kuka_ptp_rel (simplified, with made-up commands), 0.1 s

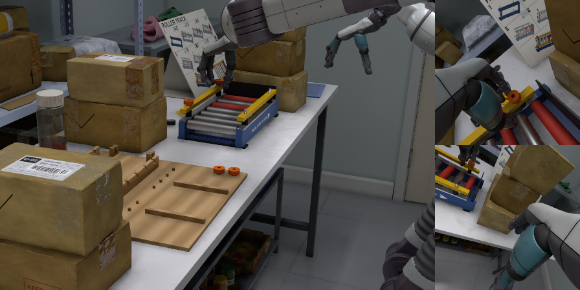R joints -19 22 52 138 44 -81 5, 305 -559 168, 0 -1 -100, 94 -34 0, 119, tips 21 -14 152, 30 130 154, 6 130 155. L joints 87 -12 -93 65 35 -69 73, 702 -392 114, 1 -1 -100, -96 26 -1, 34, tips 20 -31 153, 33 -88 155, 9 -84 154. Torso joints 515. Base. Camera 147 1512 617, 26 -90 -34, -96 -29 3

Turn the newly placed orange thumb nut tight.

R: PTP_REL {A1 0.05, A2 0.02, A3 -0.21, A4 0.44, A5 -0.37, A6 -0.26, A7 0.34}
L: PTP_REL {A1 0.13, A2 -1.29, A3 0.41, A4 -3.12, A5 0.59, A6 1.39, A7 -1.42}
L: GRIP(32.5)
